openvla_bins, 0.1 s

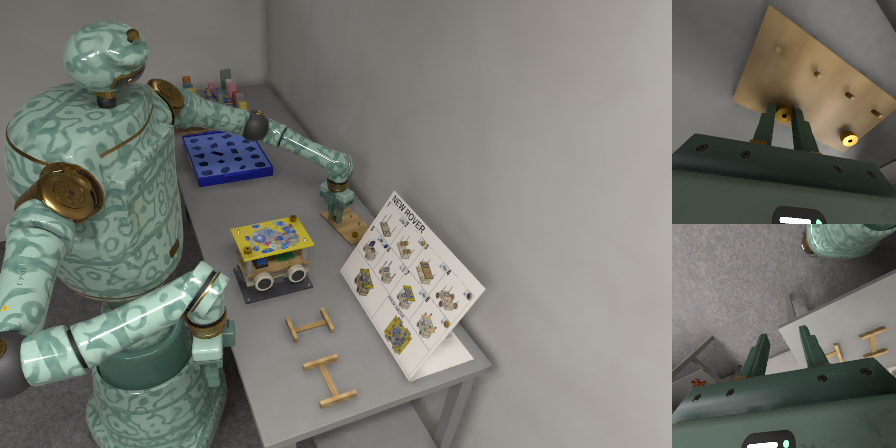R -229 273 931, -5 80 60, -15 -60 79, 42. L -3 -22 1689, -5 81 59, 75 42 -51, 23. Base. Camera 1008, 6 -80 -59

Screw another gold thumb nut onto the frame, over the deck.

128 128 128 128 128 128 98 128 128 128 128 128 128 22 128 128 128
